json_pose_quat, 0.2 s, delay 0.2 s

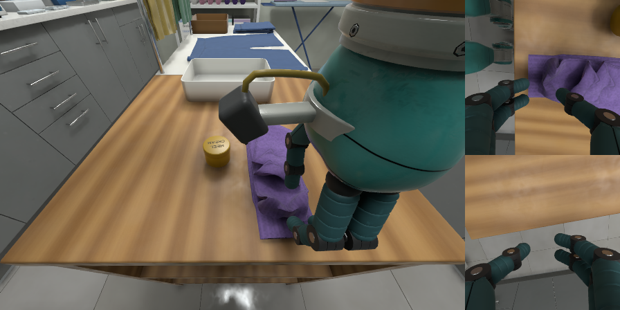R 414 -296 140, 1 -1 -100, 99 -13 1, 30, tips 0 -24 145, 12 23 146, -12 23 146. L 268 -77 65, 1 -1 -100, 100 4 1, 33, tips 0 26 146, 12 -24 147, -12 -25 147. Base. Head 0 48. Camera 187 0 230, 67 0 -74, 0 -100 0
{"right": {"position": [0.414, -0.296, 0.140], "rotation": [0.009, 0.750, 0.661, 0.001], "gripper": 0.030, "thumb": [0.000, -0.024, 0.145], "index": [0.012, 0.023, 0.146], "middle": [-0.012, 0.023, 0.146]}, "left": {"position": [0.268, -0.077, 0.065], "rotation": [0.006, 0.691, 0.722, 0.002], "gripper": 0.033, "thumb": [0.000, 0.026, 0.146], "index": [0.012, -0.024, 0.147], "middle": [-0.012, -0.025, 0.147]}, "base": [0.000, 0.000, 0.000], "head": [0.000, 0.839]}

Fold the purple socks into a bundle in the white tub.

{"right": {"rotation": [0.006, 0.750, 0.661, -0.002]}, "left": {"position": [0.274, -0.076, 0.038], "rotation": [0.019, 0.693, 0.721, 0.015], "gripper": 0.034, "index": [0.012, -0.025, 0.147], "middle": [-0.012, -0.026, 0.147]}}
